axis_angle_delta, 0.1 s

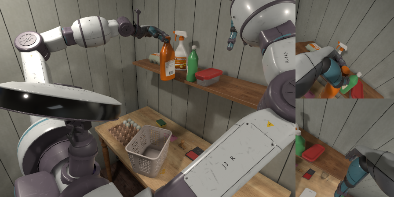R 764 -27 1633, 0 0 -100, 100 0 0, 119, tips 21 -14 152, 30 130 154, 6 130 155. L 739 383 1610, 56 -70 -45, -78 -62 0, 31, tips 20 -32 153, 29 -82 154, 5 -83 155. Camera -15 -409 1781, 54 71 -45, 79 -62 -3

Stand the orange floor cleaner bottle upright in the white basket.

right position: -0.1 0.1 0.0; rotation: -0.54 -0.84 -0.02 0.1
left position: -4.1 -0.3 -2.1; rotation: 0.04 0.15 -0.99 4.6; gripper: 1.6; thumb: 0.5 -2.9 -0.9; index: 0.0 1.7 -0.5; middle: 0.1 1.3 -0.5
